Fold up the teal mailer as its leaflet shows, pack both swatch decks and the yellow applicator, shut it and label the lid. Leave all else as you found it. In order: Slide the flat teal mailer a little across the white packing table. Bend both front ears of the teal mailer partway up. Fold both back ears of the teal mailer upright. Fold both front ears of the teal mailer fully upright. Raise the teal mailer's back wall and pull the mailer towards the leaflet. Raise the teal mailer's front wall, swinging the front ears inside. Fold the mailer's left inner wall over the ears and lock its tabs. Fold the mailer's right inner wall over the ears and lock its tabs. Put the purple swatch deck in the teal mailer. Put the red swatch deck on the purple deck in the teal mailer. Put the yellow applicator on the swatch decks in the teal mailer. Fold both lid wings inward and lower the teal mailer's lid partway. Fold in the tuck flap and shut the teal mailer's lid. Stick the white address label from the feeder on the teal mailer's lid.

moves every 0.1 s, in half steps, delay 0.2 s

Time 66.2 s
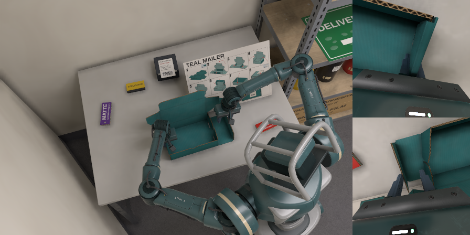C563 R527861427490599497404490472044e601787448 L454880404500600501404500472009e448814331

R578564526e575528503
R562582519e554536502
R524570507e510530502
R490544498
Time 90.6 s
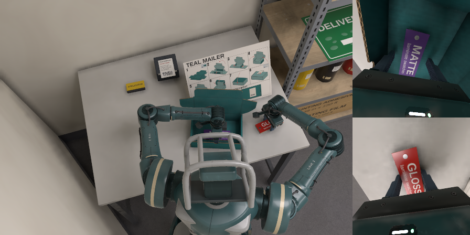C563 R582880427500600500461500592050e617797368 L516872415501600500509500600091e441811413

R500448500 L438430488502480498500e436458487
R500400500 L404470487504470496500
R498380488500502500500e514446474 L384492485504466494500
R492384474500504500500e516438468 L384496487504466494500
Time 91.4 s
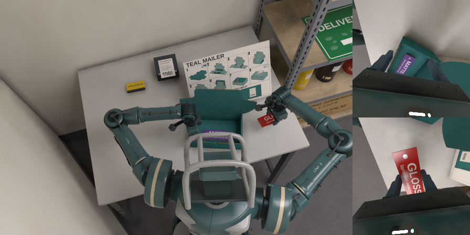C563 R580854420500600501465500594049e622783360 L485853410505600506476495597091e408803400

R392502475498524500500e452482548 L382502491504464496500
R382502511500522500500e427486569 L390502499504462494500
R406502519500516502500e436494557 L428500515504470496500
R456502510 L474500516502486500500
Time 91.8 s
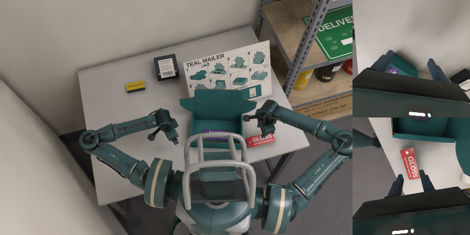C563 R564852406501600500481500598043e619778361 L460853407506599512451492587091e386802375

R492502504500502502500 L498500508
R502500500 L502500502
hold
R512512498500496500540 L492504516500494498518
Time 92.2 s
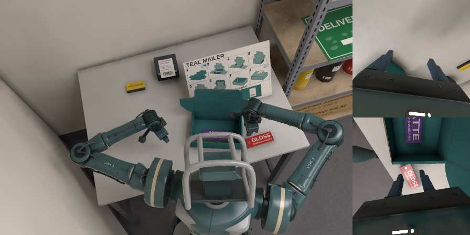C563 R552853409500600500489500599043e611777368 L450853409506599515440492579091e381802366

R548544494500488500540 L474512556504478496500
R574576491500480500537 L457520592506464494500
R574594491500480500500 L451522606506458494500
R554584490500484500500 L451522608508458494500
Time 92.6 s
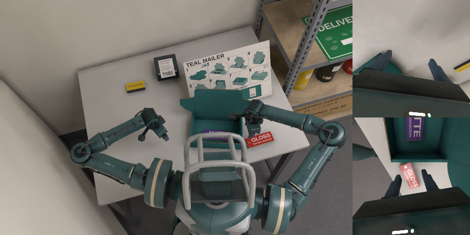C563 R556856408500600500485500599058e614780367 L448854415506598516434492575102e381802366

R526546494 L451522608508458494500
R508512498 L451522608508458494500
L449522608508458494500
L451522608508458494500
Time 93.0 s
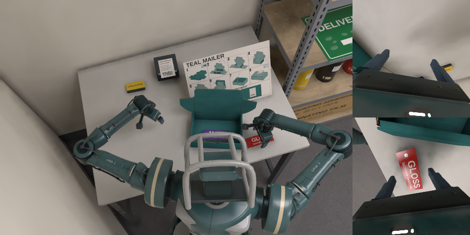C563 R567872406499600500473500596086e621789363 L437859437505597522414492551109e383804370

L451522608508458494500e530506548
L451522608508458494500
L451520608508458494500
L451522608508458494500
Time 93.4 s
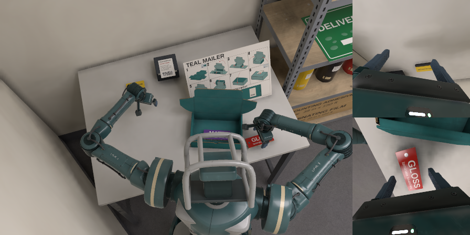C563 R568872406500600500474500596086e621789363 L426864460501596528402495521109e389806380

L453522608508458494500
L461518590508464496500
L480510550504480498500
L494500516
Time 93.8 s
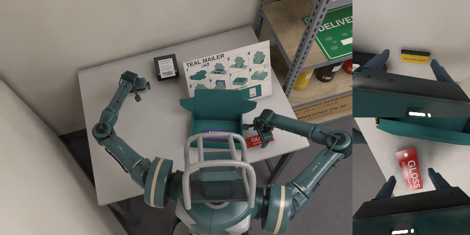C563 R568872406500600500474500596086e621789363 L415869483496595532401499490109e400809393

hold
hold
hold
hold
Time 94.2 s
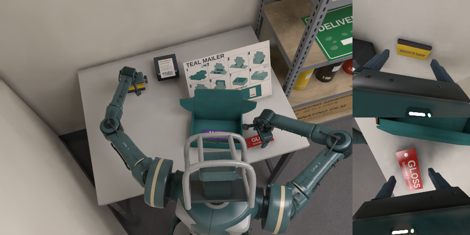C563 R568872406500600500474500596086e621789363 L412870489494594533402500481109e405810397

L502500502
hold
hold
hold
R502530500500500500460 L494510504
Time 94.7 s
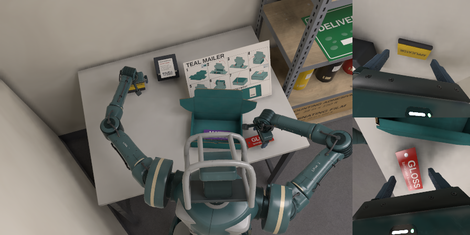C563 R568872406500600500474500596086e621789363 L413870489494594533402500481109e405810397

R504556500500500498460e494522512 L490522508502502502500
R502544500500500500460e490514512 L494530508
R500514500500500500467e496504504 L498530502500500500500e506506504
L500528500
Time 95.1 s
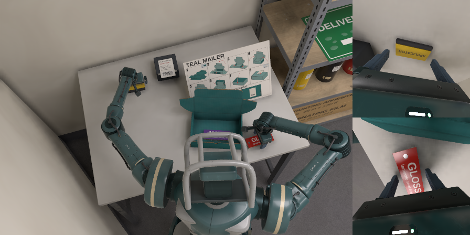C563 R568880406500600500474500596067e620791364 L411873490493594534402500482109e406811398

L500522500
L500522500
R500490500 L500516500
R500448502
